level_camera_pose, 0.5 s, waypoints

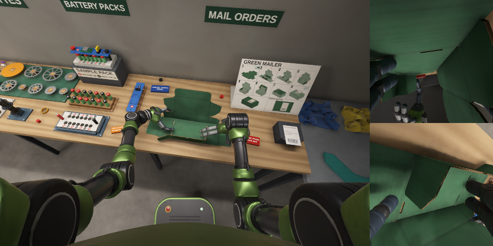R 132 807 400, -63 77 12, -76 -57 -32, 84, tips 0 -51 146, 12 50 147, -12 50 147. L -72 841 501, 84 54 -2, 17 -23 96, 85, tips 0 52 146, 12 -51 146, -12 -50 146. Base. Head 0 60. Camera 878, 0 87 50, 100 0 0
R533702350437577512424443468084t500500500i500500500m500500500 L482710375584554498517477596085t500500500i500500500m500500500 B500500500 E500500

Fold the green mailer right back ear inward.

R548701371440579511433457439085t500499499m500501500 L482713375584554500518473595084t500499501i500501502
